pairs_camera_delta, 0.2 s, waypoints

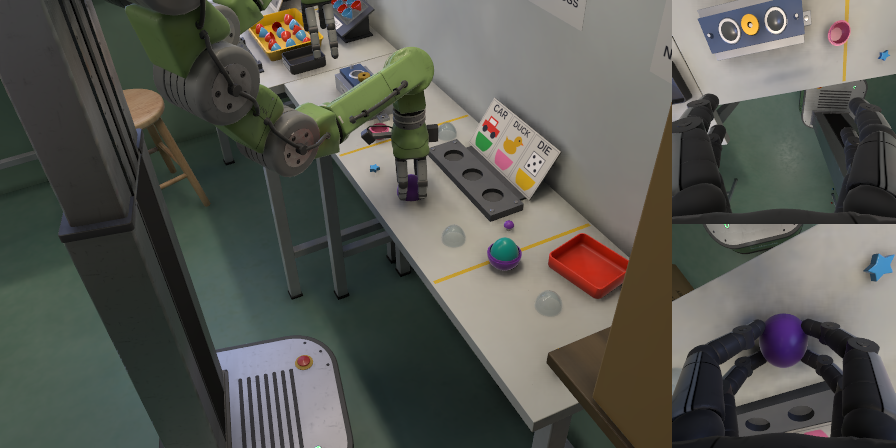R 149 -78 1326, 9 75 65, 0 -66 75, 34, tips 19 -25 146, 18 25 146, -18 25 146, -18 -26 146. L -34 -401 1439, 9 75 65, 18 63 -75, 126, tips 18 74 147, 18 -74 147, -18 -74 147, -18 74 147. Camera 843, -10 -75 -65

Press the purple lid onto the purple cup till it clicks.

R: position x=-3 y=-23 z=-20 rotation rx=+0.1 ry=-0.1 rz=-0.1 grip=-15 thumb thumb_x=-1 thumb_y=+13 thumb_z=-5 index index_x=+0 index_y=-20 index_z=-7 middle middle_x=+0 middle_y=-20 middle_z=-7 ring ring_x=+0 ring_y=+21 ring_z=-7 | L: position x=+0 y=+0 z=+0 rotation rx=+0.1 ry=-0.1 rz=-0.2
